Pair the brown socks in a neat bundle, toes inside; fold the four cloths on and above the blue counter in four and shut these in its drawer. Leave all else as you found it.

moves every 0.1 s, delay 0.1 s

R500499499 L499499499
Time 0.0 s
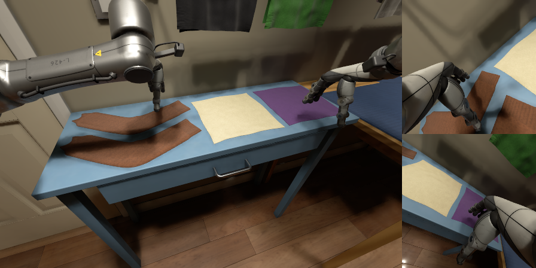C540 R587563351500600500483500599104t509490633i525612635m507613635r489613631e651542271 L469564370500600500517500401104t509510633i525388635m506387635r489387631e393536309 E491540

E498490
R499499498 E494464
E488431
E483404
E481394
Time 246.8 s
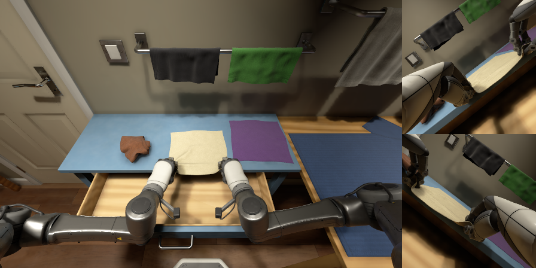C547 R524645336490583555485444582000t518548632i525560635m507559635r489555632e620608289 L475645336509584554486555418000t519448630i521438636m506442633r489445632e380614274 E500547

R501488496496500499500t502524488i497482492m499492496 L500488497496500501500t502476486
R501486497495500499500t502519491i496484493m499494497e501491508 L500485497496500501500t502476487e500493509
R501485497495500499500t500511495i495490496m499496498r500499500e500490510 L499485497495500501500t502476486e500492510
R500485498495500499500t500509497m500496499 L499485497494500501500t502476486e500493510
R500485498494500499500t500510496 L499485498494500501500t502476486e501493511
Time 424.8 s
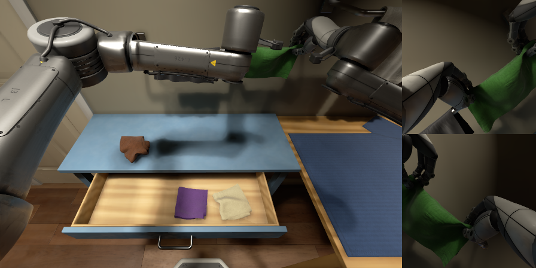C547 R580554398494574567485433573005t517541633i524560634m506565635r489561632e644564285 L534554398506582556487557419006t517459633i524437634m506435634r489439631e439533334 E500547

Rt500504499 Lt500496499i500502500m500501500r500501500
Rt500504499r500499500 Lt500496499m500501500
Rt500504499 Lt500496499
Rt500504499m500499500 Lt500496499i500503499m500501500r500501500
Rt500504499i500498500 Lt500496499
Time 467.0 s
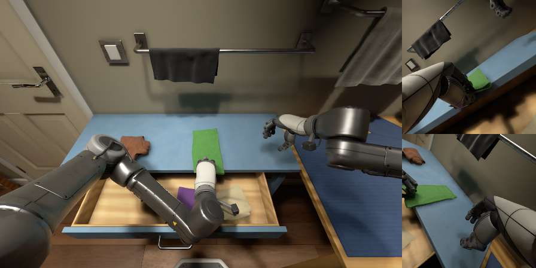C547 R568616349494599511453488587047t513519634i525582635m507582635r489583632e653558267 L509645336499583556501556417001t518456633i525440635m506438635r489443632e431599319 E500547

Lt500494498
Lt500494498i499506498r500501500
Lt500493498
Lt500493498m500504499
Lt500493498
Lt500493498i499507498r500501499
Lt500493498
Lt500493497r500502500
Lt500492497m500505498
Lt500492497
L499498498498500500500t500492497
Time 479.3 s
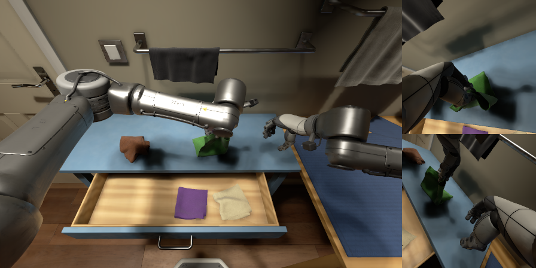C547 R568616349494599511453488587047t513519634i525582635m507582635r489583632e652558267 L516618358507599485544483412000t517456634i525443636m507444636r489449632e434558333 E500547

Lt501488496
Lt501488496
Lt501488496
Lt501488496
Lt501488496
Lt501488496
Lt501488496
L498501501499499499500t501488496
L498503504t501488496
L498504507498499499500t501488496
L498505508498500499500t501488496
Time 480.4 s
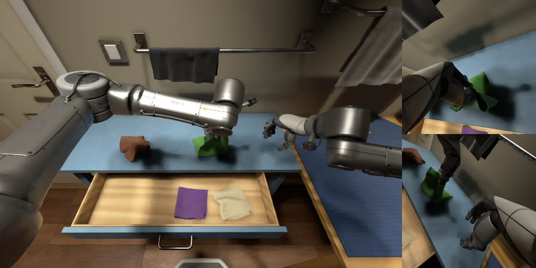C547 R568616349494599511453488587047t513519634i525582635m507582635r489583632e653558267 L515619360508598483545482412000t517456634i525443636m507444636r489449632e434558333 E500547

L497506509498499498500t501488496
L496506510498499498500t501488496
L496506511497499498500t501488496
L497507510497499498500t501488496
L498506509498499499500t501488496
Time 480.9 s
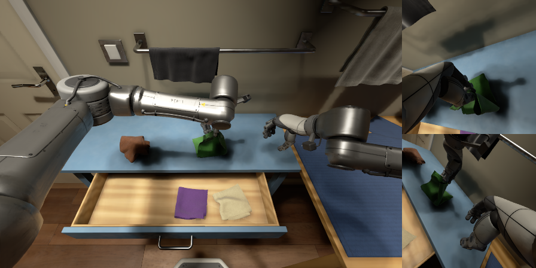C547 R568616349494599511453488587047t513519634i525582635m507582635r489583632e653558267 L514623365511597478545476414000t517456634i525443636m507444636r489449632e433561333 E500547

L498505508498499499500t501488496
L498504506t501488496
L497503504t501488496
L498501502500500499500t501488496
Lt501488496
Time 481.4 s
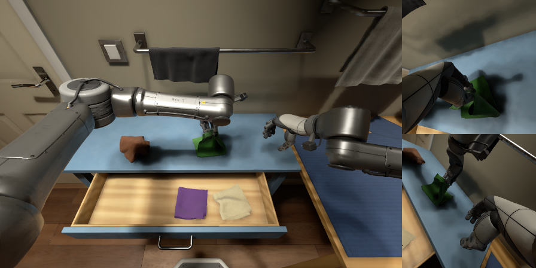C547 R568616348494599511453488587047t513519634i525582635m507582635r489583632e652557267 L514625369513596476546473416000t517456634i525443636m507444636r489449632e433562333 E500547

Lt501488496
Lt501488496
Lt501488496
R498499498t500501500i500498500m500498500r500498500 L499498498t501488496
R496499496502500501500 L500497495501500501500t501488496
R493500493504501501500t501503500m500498500r500497500 L500495492502500501500t501488496
R491501490506501502500 L501493489503501501500t501488496
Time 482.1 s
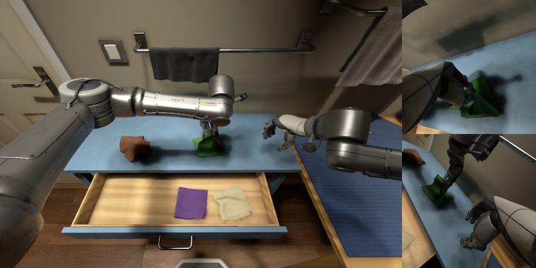C547 R567616348493599513453486587044t514520634i525581635m507581635r489581632e653558266 L514625368512596476546473415000t517456634i525443636m507443636r489449632e433562332 E500547

R489502488507501503500t501507499i500497500m500498500r500497500 L501491488503501502500t501488496
R486502487508501503500t500502500i500498500 L502491487504501502500t501488496
R485503487509501503500t500503500i500496500m500496500r500496500 L503491486504501502500t501488496e504494501
R484504487509501504500t500502500i500499500m500499500 L502491486503501502500t501488496e503493501
R483504487509501505500t500499500r500499500 L501491487503501502500t501488496e504494501
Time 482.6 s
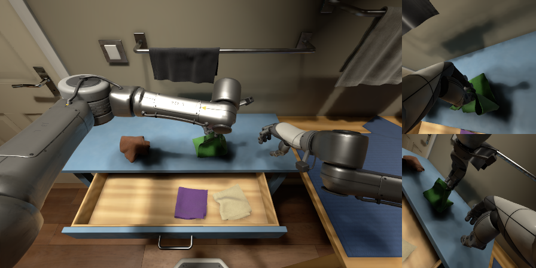C547 R560617343489596527456471585036t514525634i525577635m507577635r489577632e653569261 L515621362509598483545481413000t517456634i525443636m507443636r489449632e434561333 E500547

R483504488509500505500t500502500i500498500m500497500r500498500 L501492488503501502500t501488496e505496501
R483504490509500505500t501504500i500496500m500495500r500496500 L501494489503501501500t501488496e504495501
R483504493507500505500i500496500m500495500e490532491 L501496492502500501500t501488496e504493501
R483504495506500505500t501504500i500496500m500496500r500497500e489529493 L500496495t501488496e504491501
R483505497506499506500t500502500i500499500m500499500e488529492 Lt501488496
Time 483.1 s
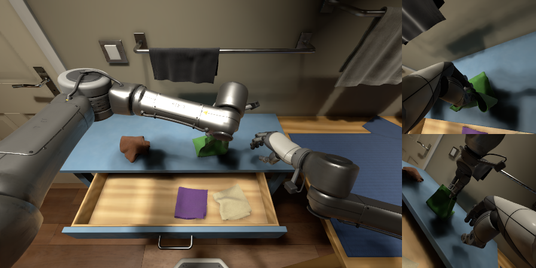C547 R552619339480589541460455580027t515529634i525573635m507572635r489572632e649588255 L516618358506599488545486412000t517456634i525443636m507443636r489449632e435557334 E500547

R483506498506499506500t500499500 Lt501488496
R482506499505498507500t500501500i500497500m500498500r500498500 Lt501488496
R480507500505497508500t500502500i500498500m500499500r500497500 Lt501488496
R479507500505497508500t500499500i499500500r500499500 Lt501488496
R480508500505497508500t500502500i500498500m500497500r500497500 Lt501488496
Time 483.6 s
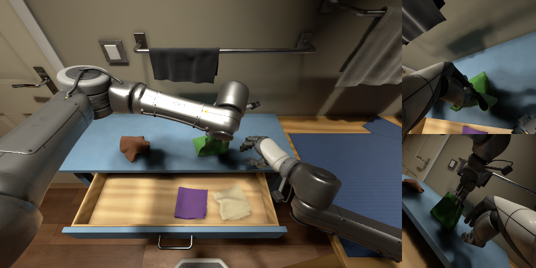C547 R542622339468582548464443574023t515532634i525570635m507570635r489569632e642604249 L516618357506599487545486412000t517456634i525443636m507443636r489449632e436556334 E500547

R481508501505497508500t500499500i500499500m500499500 Lt501488496
R481508501505497508500t500505499i500497499r500497500 Lt501488496
R483507500504497508500t500501500i500499500m500498500r500498500 Lt501488496
R485506500503497507500t501503500i500496500m500495500r500497500 Lt501488496
R488505501503497505500t500502501m500495500 Lt501488496
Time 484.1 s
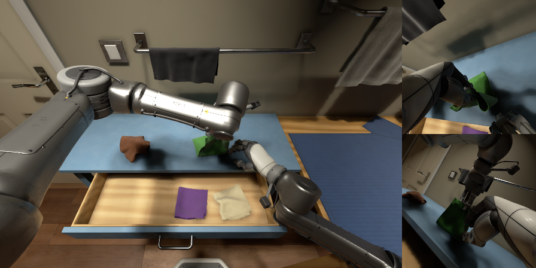C547 R532626339454572552469432567018t516533634i525568635m507568635r489566632e630619242 L516618357506599487545486412000t517456634i525443636m507443636r489449632e436556334 E500547

R490504501502498504500t500503500i500496500m500496500 Lt501488496
R495502500501499502500t501504500i500497500 Lt501488496
Rt500504499 Lt501488496
Rt500499500i500501500 Lt501488496
R499499499t500499500i500501500 Lt501488496
Rt500503499i500498499m500499499 Lt501488496
